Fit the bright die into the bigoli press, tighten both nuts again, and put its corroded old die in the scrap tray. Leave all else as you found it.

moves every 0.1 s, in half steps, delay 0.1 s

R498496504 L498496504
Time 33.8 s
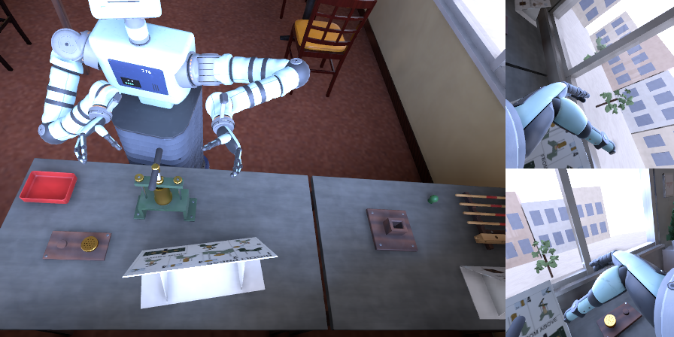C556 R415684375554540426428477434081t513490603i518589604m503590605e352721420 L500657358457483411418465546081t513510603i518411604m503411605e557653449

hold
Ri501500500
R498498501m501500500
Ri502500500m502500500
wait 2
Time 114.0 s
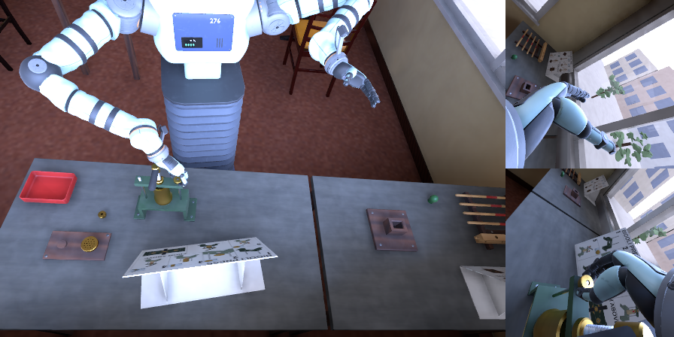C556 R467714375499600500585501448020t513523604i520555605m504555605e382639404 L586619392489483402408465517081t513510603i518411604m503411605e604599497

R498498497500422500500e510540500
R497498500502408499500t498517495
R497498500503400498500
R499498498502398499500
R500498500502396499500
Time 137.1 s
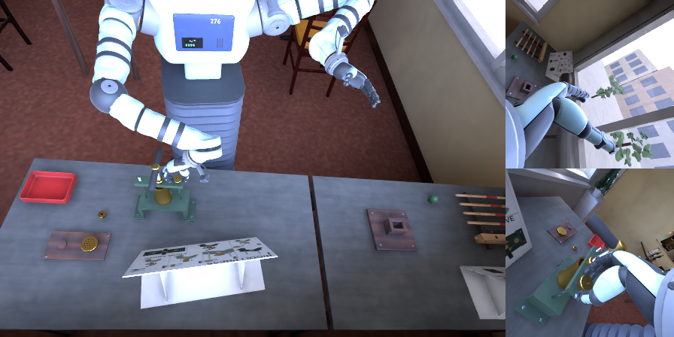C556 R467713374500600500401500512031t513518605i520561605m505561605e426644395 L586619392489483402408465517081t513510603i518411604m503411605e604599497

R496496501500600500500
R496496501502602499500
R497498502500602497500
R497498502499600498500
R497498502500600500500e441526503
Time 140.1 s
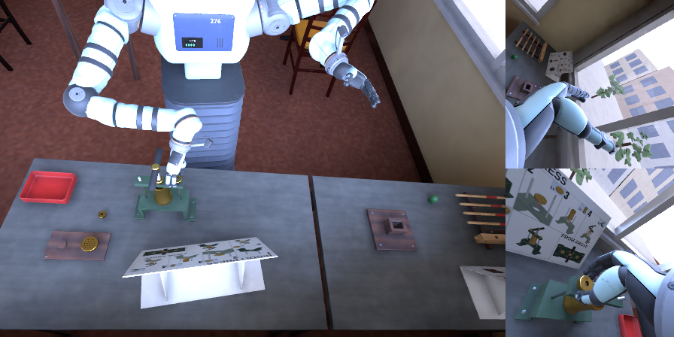C556 R467713374500600500460500408031t512518605i520561605m505561605e402658401 L586619392489483402408465517081t513510603i518411604m503411605e604599497

hold
Rt500505500i500497501m500496500
Rt500506500i500496501m500495500
Ri500495500m500495500
Rt501500500i500494500m500495500
Rt501505499i499497499m500499499
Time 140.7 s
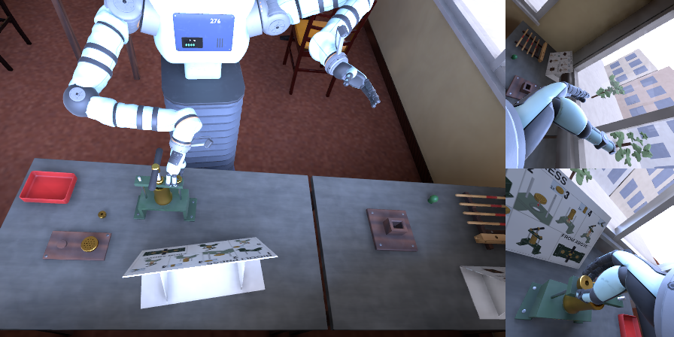C556 R467713374500600500460500408024t512521605i520557606m505557605e402658401 L586619392489483402408465517081t513510603i518411604m503411605e604599497

Rt501512497i499496499m500496498
Rt501519494i499493497m499494496
Rm499493497
Rt502518494i499492497m500492497
Ri499492498
R497496500500492500500
R497496500500466500500t501518495
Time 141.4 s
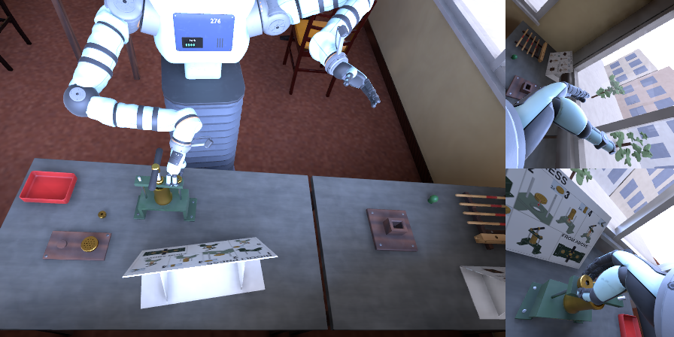C556 R467713375500600500461500408020t513523604i520555605m506556604e402658401 L586619392489483402408465517081t513510603i518411604m503411605e604599497

R496496501500440500500
R496498501500416500500
R497498500502402499500e427464517
R497498500502396499500
R496498501500394497500
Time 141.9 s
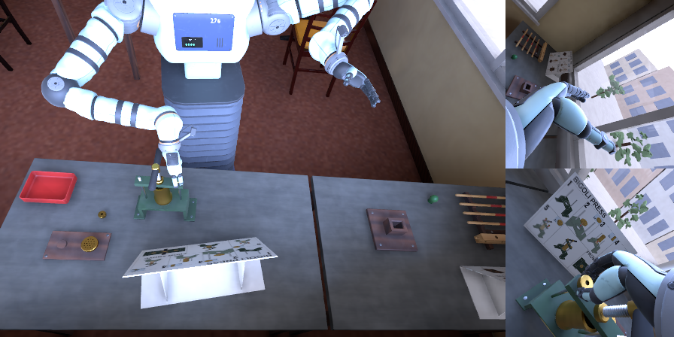C556 R467713375499600501529501404020t513523605i521554605m506555604e389654404 L586619392489483402408465517081t513510603i518411604m503411605e604599497

R497498502500394497500
R497498502502398499500e490430490
R497498502502412499500e514422479
R497498500500424497500
R498498497499424498500e511504494
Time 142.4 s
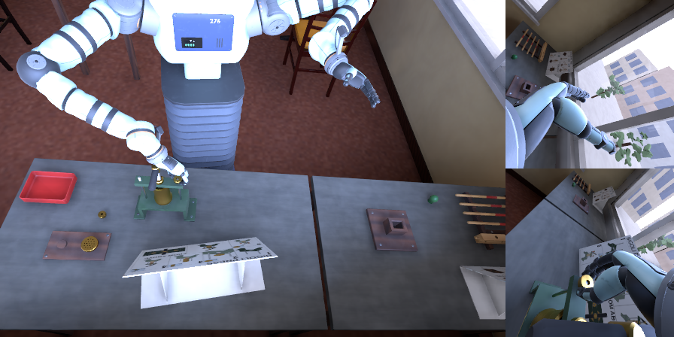C556 R467713375499600501591501458019t513524604i521555605m506556605e383638404 L586619392489483402408465517081t513510603i518411604m503411605e604599497

R498498497500412500500e511558501
R497498500502400499500
R497498500503396498500
R500498500502396499500t498516494
R501498502502396499500
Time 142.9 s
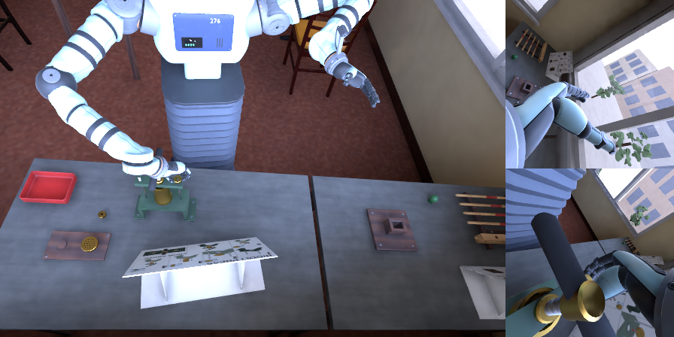C556 R467713374499600500587500550019t514524604i521556605m506557605e390646401 L586619392489483402408465517081t513510603i518411604m503411605e604599497

R500498503500396500500e592504475
R500498503500396500500
R498498501500396500500
R500498503498394501500
R500498503498396501500
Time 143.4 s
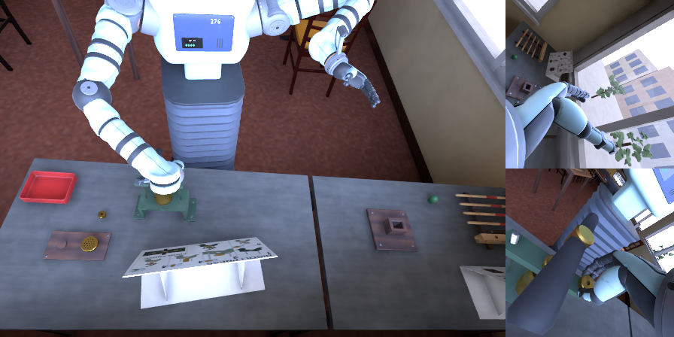C556 R467713374501600500506500600020t511524604i521554605m506557605e413648396 L586619392489483402408465517081t513510603i518411604m503411605e604599497

R498496501498396501500e563490498
R500498503498402501500t502516495
R500498503498414501500
R498494501501438502500
R498486501501468502500
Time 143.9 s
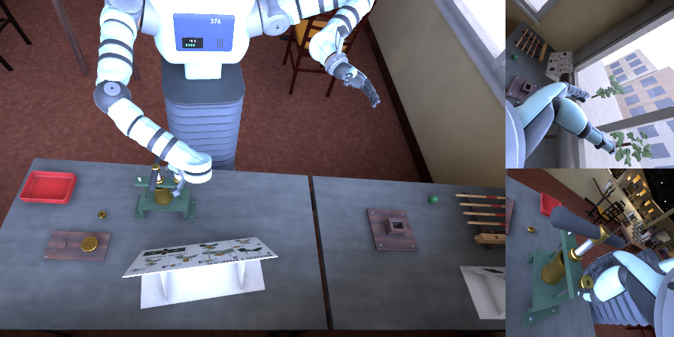C556 R467713374500600500427500569020t511524604i521554605m506557605e427647395 L586619392489483402408465517081t513510603i518411604m503411605e604599497

R498478504
R497476502t503517495m499491497
R497478502
hold
hold
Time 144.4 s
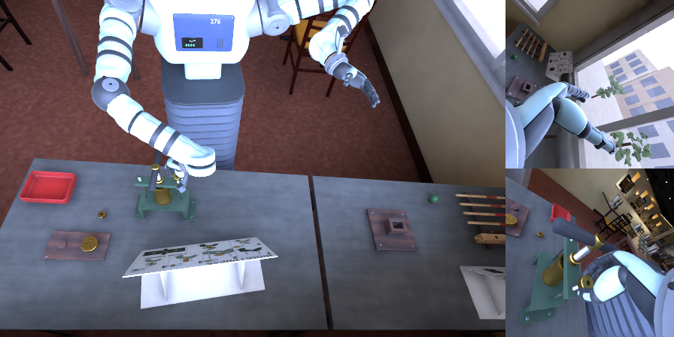C556 R467709374500600500422500562019t512524604i521554605m505557605e427644395 L586619392489483402408465517081t513510603i518411604m503411605e604599497

hold
hold
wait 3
R500496500499514498500
R503496500499532498500
R508496501500556500500
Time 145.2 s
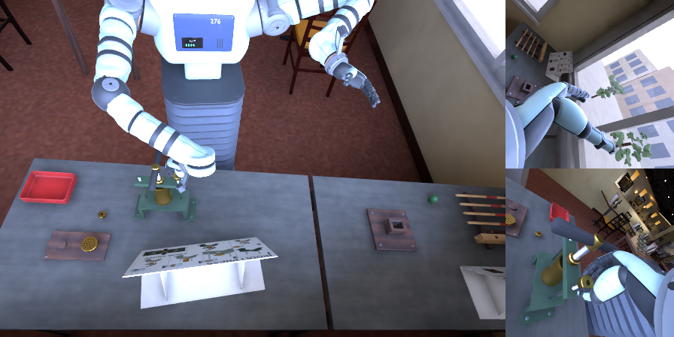C556 R467709374500600500425500566019t512524604i521554605m505556605e427643395 L586619392489483402408465517081t513510603i518411604m503411605e604599497

R514494502500576500500
R517494502500586500500
R517494502500592500500
R517494502499596498500e453516502
R517494502499596498500e438528506
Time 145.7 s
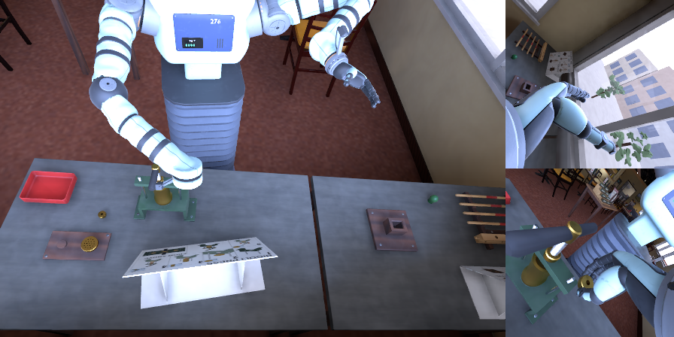C556 R472708374499600500486500599019t512524604i521554605m505556605e424644394 L586619392489483402408465517081t513510603i518411604m503411605e604599497

R515494503500596497500
R517494502500596497500
R518494501499598498500
R520494502499598498500
R518496503499596498500e434486514
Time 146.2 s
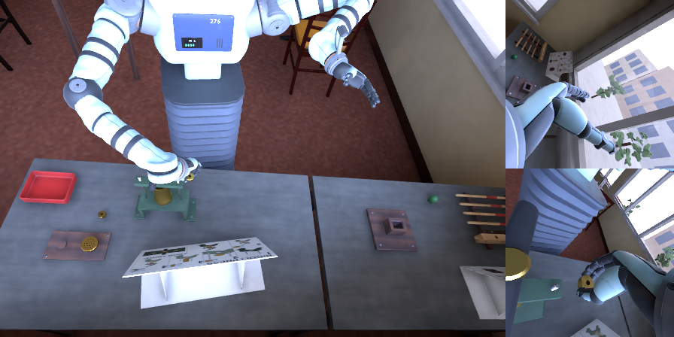C556 R477707374499600500570501571019t512524604i521554605m505556605e406648397 L586619392489483402408465517081t513510603i518411604m503411605e604600497

R517498502499596498500e449474510
R517498502499594498500e465464505
R518496503498592497500e483456498
R518498506498588497500e498476497
R519498508500584497500e500518503
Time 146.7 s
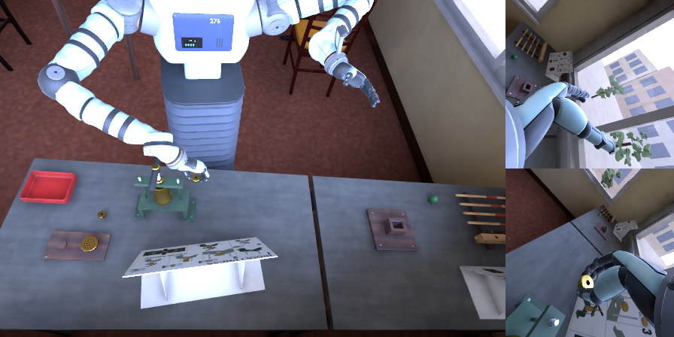C556 R482708374498600500599502488019t512524604i521554605m505556605e395640398 L586619392489483402408465517081t513510603i518411604m503411605e604599497

R519496505499586498500e512544503
R520496502496592498500
R520506499496596498500
R521524501497596500500
R517556502496590501500
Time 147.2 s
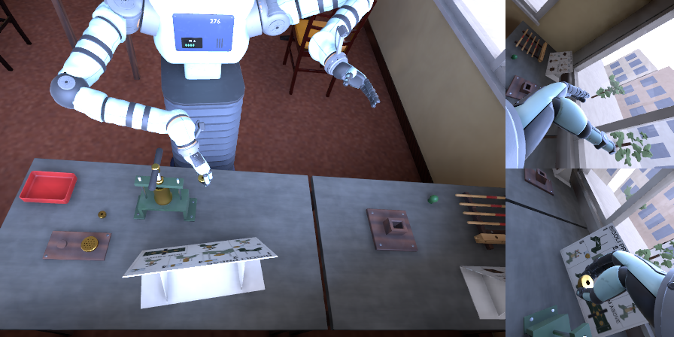C556 R488709374500600502557501418019t513524604i521554605m505556605e401649398 L586619392489483402408465517081t513510603i518411604m503411605e604599497

R514590502496582501500e583578518
R510610503496570501500e581580530
R507614505496558501500e572576539
R502604506497542500500e561562538
R501586504497526500500t501516495i498491497
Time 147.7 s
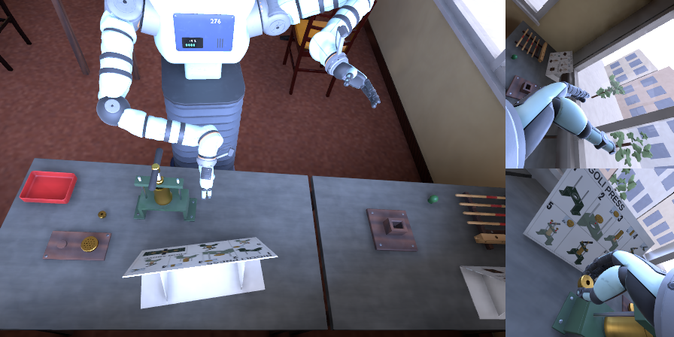C556 R492734374500600501488501401019t513524604i521554605m505556605e423669404 L586619392489483402408465517081t513510603i518411604m503411605e604599497

R500576503497512500500
R500572503497504500500
R498570504
R498570501
R498560501e534518524
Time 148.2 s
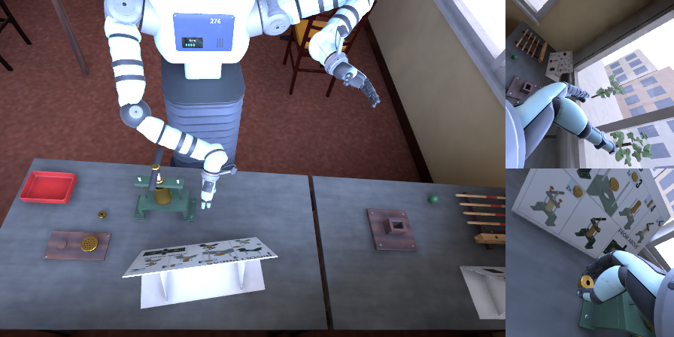C556 R492757375500600500475500403019t512524604i520554605m505556605e433679412 L586619392489483402408465517081t513510603i518411604m503411605e604599497

R500544503e531512519
R500530503
R497518502500500500500
R497508502
hold
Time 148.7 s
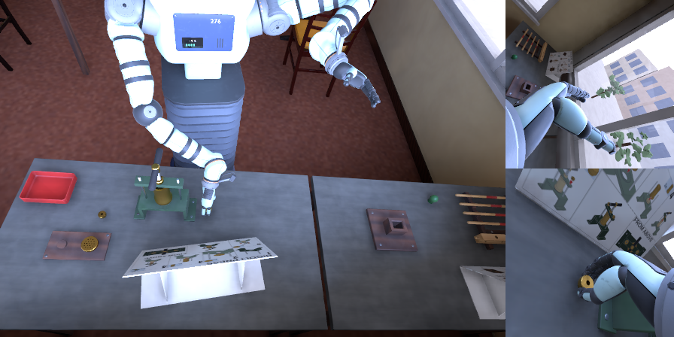C556 R493768375500600500475500403019t512524604i520554605m505556605e440683417 L586619392489483402408465517081t513510603i518411604m503411605e604599497

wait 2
Rt501512497i499494498m500494498
Rt500503500i500498500m500498500
Rt500499500i500501500m500501500
Rt500499500i500501500m500501500
Rt500498500i500502500m500502500
Rt500498500i500502500m500502500
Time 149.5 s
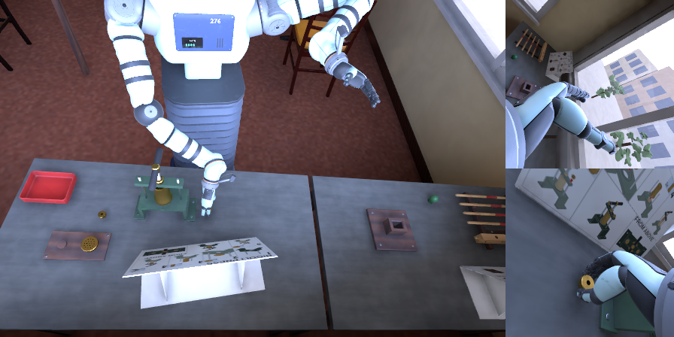C556 R493769375500600500475500403023t512522604i521556605m505558605e440683418 L586619392489483402408465517081t513510603i518411604m503411605e604599497

R498498501t500494500i500507500m500506500
Rt501489500i500512500m500512500
Rt501486500i500514500m500513500
Rm500509500
Rt500494500i499505500
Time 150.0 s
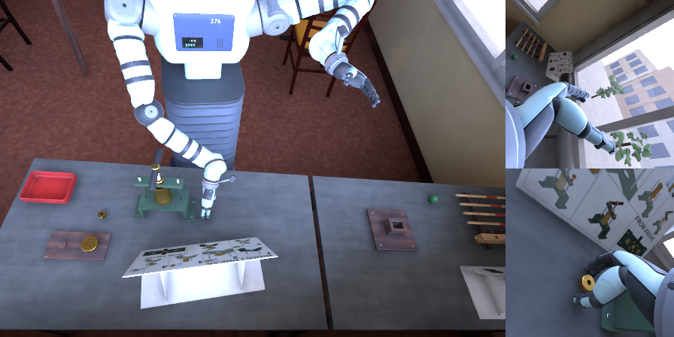C556 R493769375500600500475500403048t513510605i521569605m505571605e440683418 L586619392489483402408465517081t513510603i518411604m503411605e604599497

hold
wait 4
R498494501
R498480501
R497460502
R497434502
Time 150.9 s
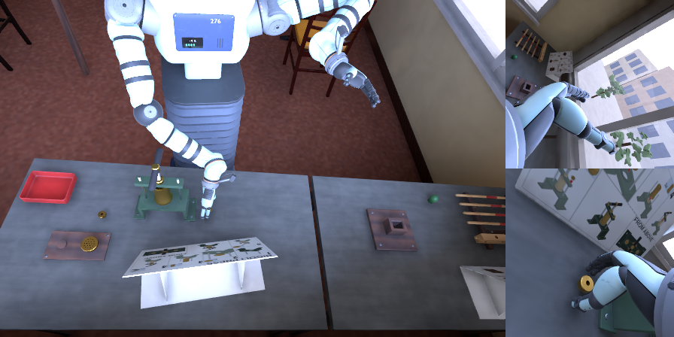C556 R493769375500600500475500403054t512506605i520572605m505573605e439683417 L586619392489483402408465517081t513510603i518411604m503411605e604599497

R497410500e460468463
R497390500e459460458
R498378501e463458463
R498372501e471458467
R497374500501496502500e475454469
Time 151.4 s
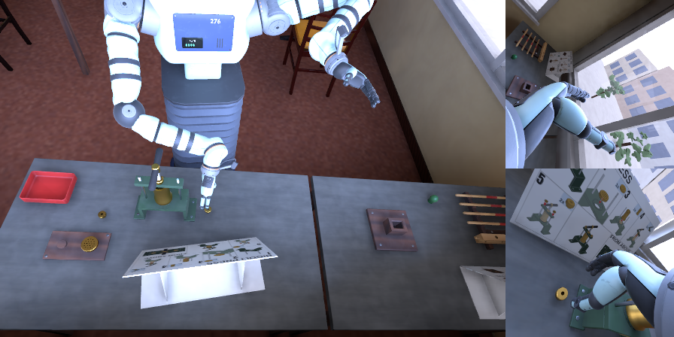C556 R492743375501600500475500403054t513506605i520572605m505573605e428674407 L586619392489483402408465517081t513510603i518411604m503411605e604599497

R500384500501478502500e469448468
R502396499501460502500
R500418497501444502500
R500438497500434500500
R500448497500430500500
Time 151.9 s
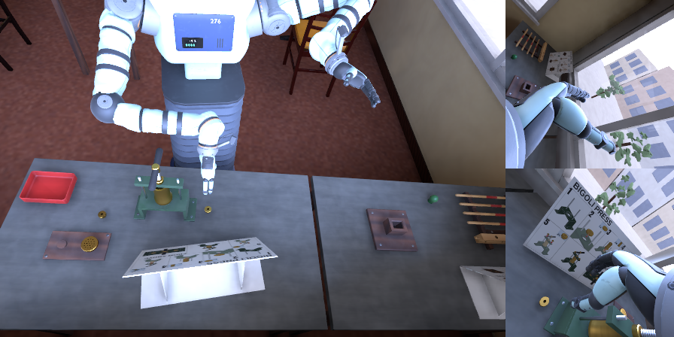C556 R493714374500600500503500400054t513506605i520572605m505573605e417661400 L586619392489483402408465517081t513510603i518411604m503411605e604599497

R502450499502430499500
R503450498502430499500
R503450498500430500500
R502450496500428500500
R498450497502428499500
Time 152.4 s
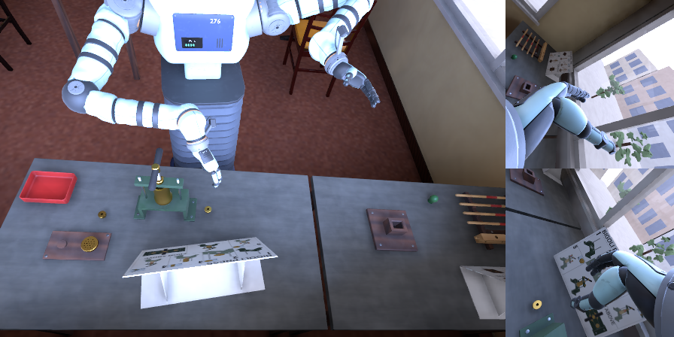C556 R494701373500600500563500423054t513506605i520572605m505573605e405649397 L586619392489483402408465517081t513510603i518411604m503411605e604599497

R478450497499430498500
R450456502495434497500
R414466505489446496500
R385476507485458494500
R375484510485464494500
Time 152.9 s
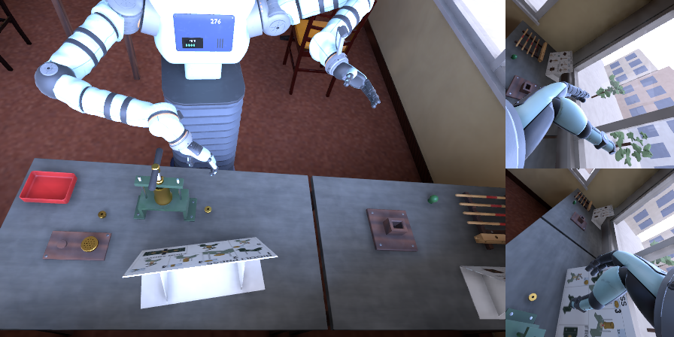C556 R484689373501600494596497474054t513506605i520572605m505573605e390640400 L586619391489483402408465517081t513510603i518411604m503411605e604599497

R378488511485468494500
R397496508489476496500
R418506504493482498500
R447516501496490498500
R469520499
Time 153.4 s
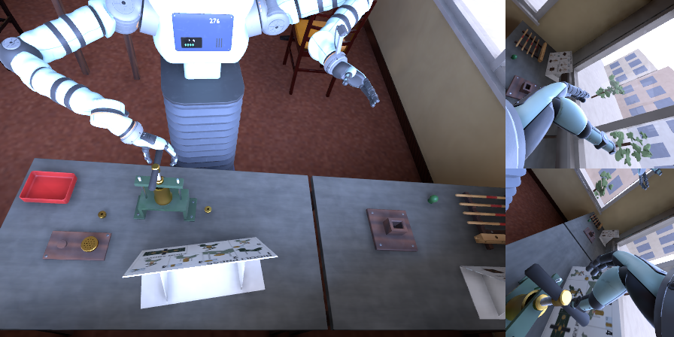C556 R457687374509598483600491499054t513506605i520572605m505573605e366638416 L586618392489483402408465517081t513510603i518411604m503411605e604599497

R484512500
R494502502
hold
hold
hold
hold
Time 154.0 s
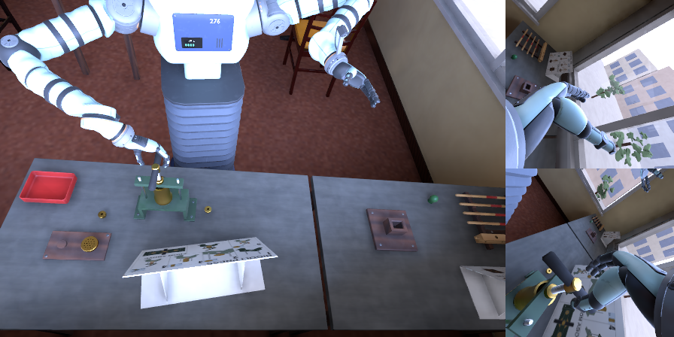C556 R451691374510598483600490502054t513506605i520572605m505573605e364639419 L586619392489483402408465517081t513510603i518411604m503411605e604599497

hold
R501496502
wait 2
R500500503t500501500m500499500
R501512504t500506500i500495500m500495500
R502526503
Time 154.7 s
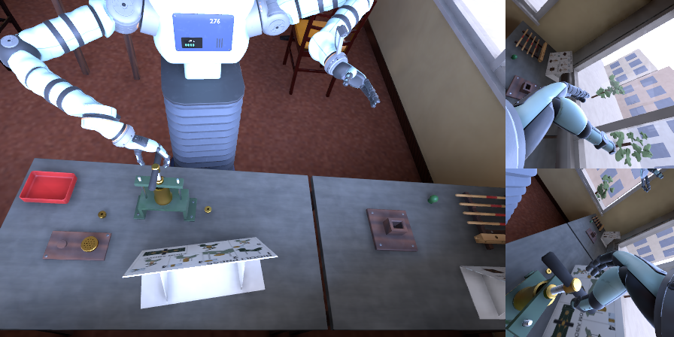C556 R451691374510598483600490502054t513506605i520572605m505573605e364639419 L586619392489483402408465517081t513510603i518411604m503411605e604599497

R501536502i500495500m500495500
R500542503t500504500i500495500m500495500
R500538503t500504500i500495500m500495500
R500528503t500504500i500495500m500495500
R500514503t500504500i500495500m500495500
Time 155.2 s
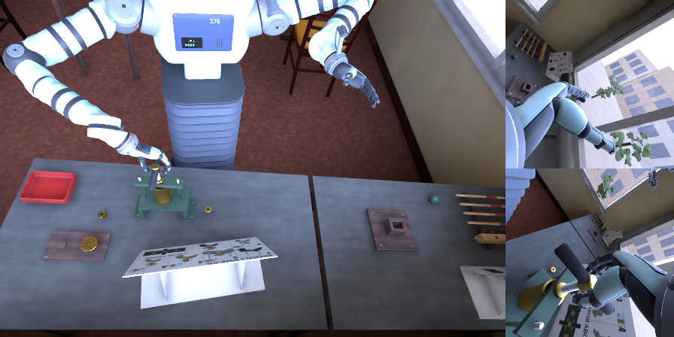C556 R452700374510598483599490502041t513512605i520566605m505566605e365645419 L586619392489483402408465517081t513510603i518411604m503411605e604599497

Rt500504500i500495500m500495500
Rt500504500i500495500m500495500
R498498501t500504500i500495500m500495500
Rt500505500i500495500m500495500
Rt500505500i500495500m500495500
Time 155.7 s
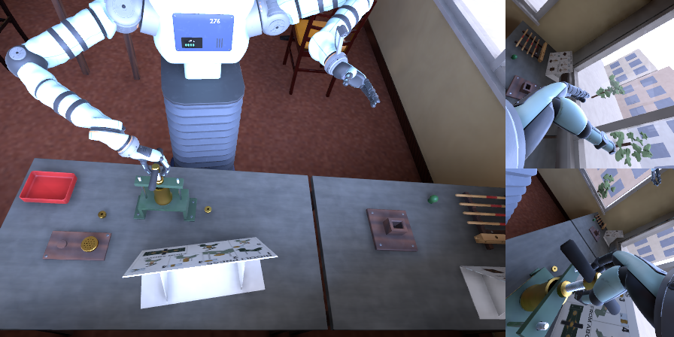C556 R452703374510598483600490502028t513518605i520558605m505558605e365646419 L586619392489483402408465517081t513510603i518411604m503411605e604599497

Rt500505500i500495500m500495500
Rt500505500i500495500m500495500
Rt500505500i500495500m500495500
Rt500505500i500494500m500495500
Rt500501500i500499500m500495500
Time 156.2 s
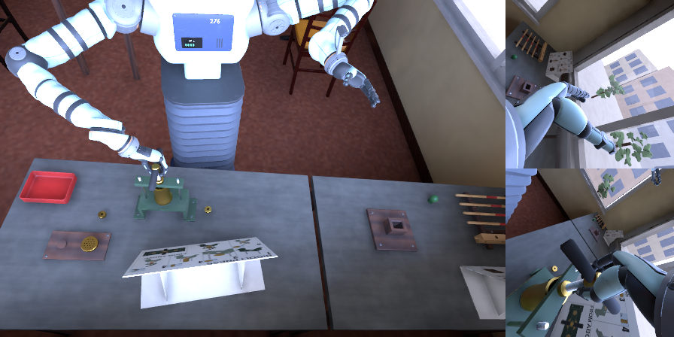C556 R452703374510598483600490502013t513525605i520550606m505550605e365646419 L586619392489483402408465517081t513510603i518411604m503411605e604599497

Rm500495500
Rt500507498i499495498m500498498
Rt501514496i499492497m500496497
Rt501517495i499490497m500495497
R500494503m500495497
R500490503
R500484503t502514495m499494497
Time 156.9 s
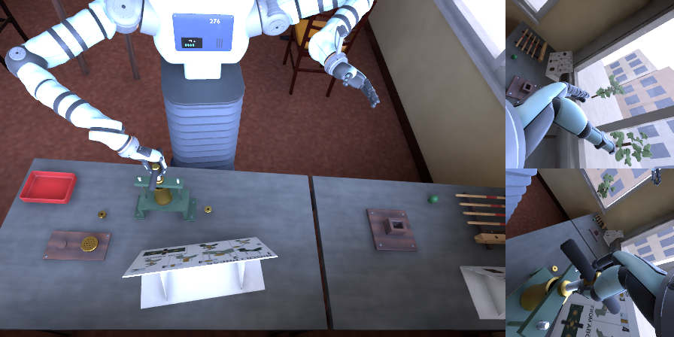C556 R451703374510598483600490502008t513527605i521548606m505547605e365646419 L586619391489483402408465517081t513510603i518411604m503411605e604599497

R500474503t502516494i497490496
R500466503t502518493i497489496m499492496
R500458503t502520493m500492496
R501446504
R501450504i496488495
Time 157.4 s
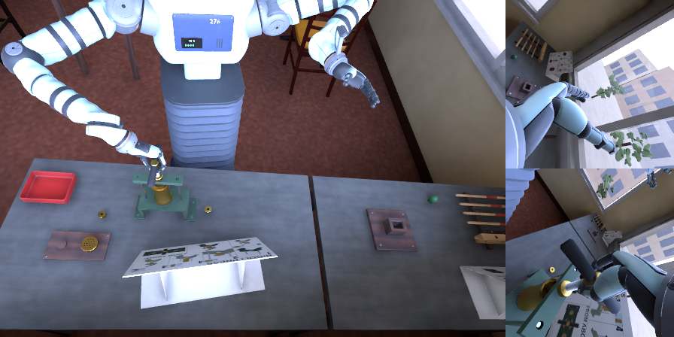C556 R451696374510598483600490502007t513528605i522548606m505547605e365643419 L586619391489483402408465517081t513510603i518411604m503411605e604599497

R500464503
R500478503
hold
hold
hold
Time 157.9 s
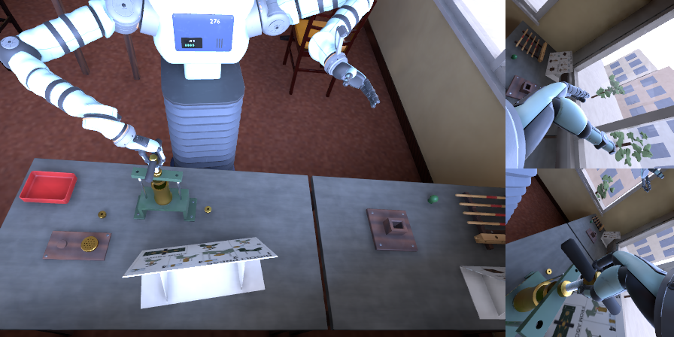C556 R451691374510598483600490502008t513528605i520549606m505547605e364640419 L586619391489483402408465517081t513510603i518411604m503411605e604599497

R500474503
R502458503500504500500
R524456511501522502500
R551462518501544502500
R570476523498558501500
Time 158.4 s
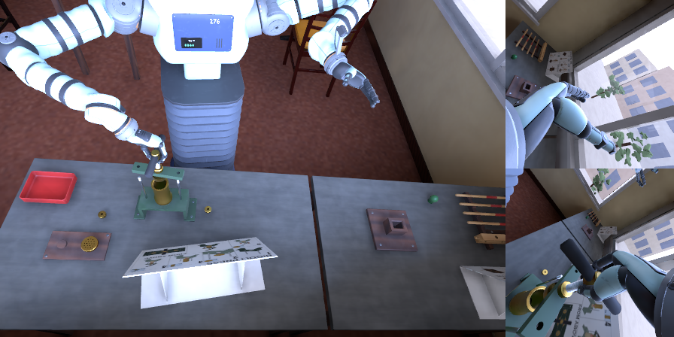C556 R455685375507598482599491490008t513528605i520549606m505546605e364636418 L586618391489483402408465517081t513510603i518411604m503411605e604599497

R581488525498566501500
R587492525499570498500
R588492524498572497500
R591496524498574497500
R595498526497574500500
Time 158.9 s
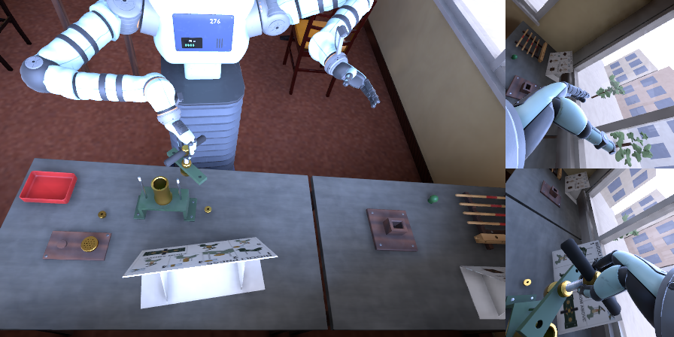C556 R474684380496598482578492438008t513528605i520549606m505546605e383640404 L586619391489483402408465517081t513510603i518411604m503411605e604599497

R606510530497570500500
R613526533497564500500
R596558531497550502500
R568586525498534501500
R534608514499518498500
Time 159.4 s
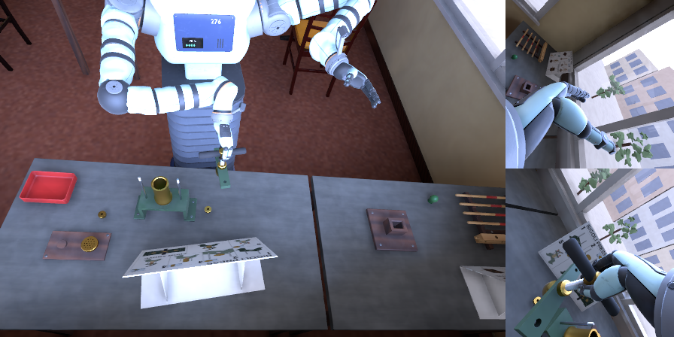C556 R502693387485598487527491404008t513528605i520549606m505546605e429646395 L587619391489483402408465517081t513510603i518411604m503411605e604599497

R505618506
R493624503e512564528
R494624502e515556529
R498614504e517552530
R499600506e519548531
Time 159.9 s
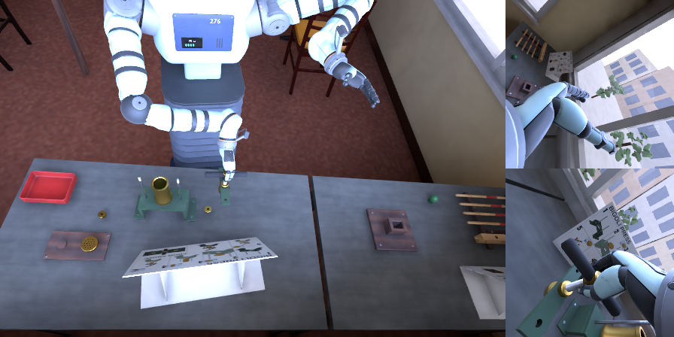C556 R506730388485598488519491402008t513528605i520549606m505546605e438663403 L586619391489483402408465517081t513510603i518411604m503411605e604599497

R498572504498500501500e516534526
R497546505e512522518
R497526505e509512511
R495514504e505506506
hold
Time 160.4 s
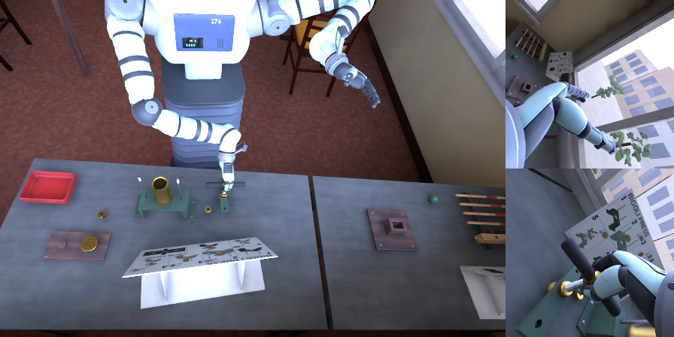C556 R507747389484598487519490402008t513528605i520549606m505546605e442672409 L586619392489483402408465517081t513510603i518411604m503411605e604599497

hold
hold
R498500501t501516494i498490496m500495497
R498500501t500506498i499496499m500498499
Rt500499500i500501500m500501500
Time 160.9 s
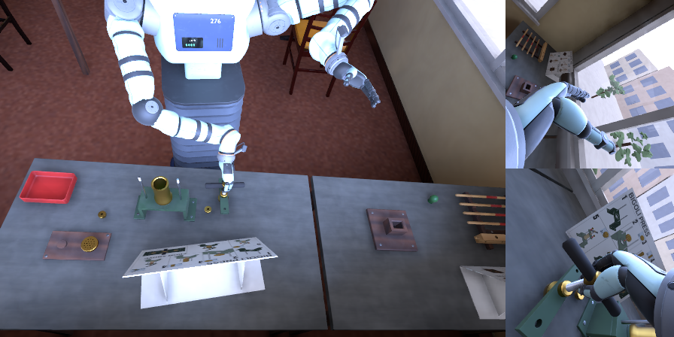C556 R507747388484598487519490402008t513528605i520549606m505546605e442672410 L586619392489483402408465517081t513510603i518411604m503411605e604599497

Rt500499500i500501500m500501500
Rt500498500i500502500m500502500
Rt500498500i500502500m500502500
Rt500495500i500506500m500506500
Rt500491500i500510499m500513500
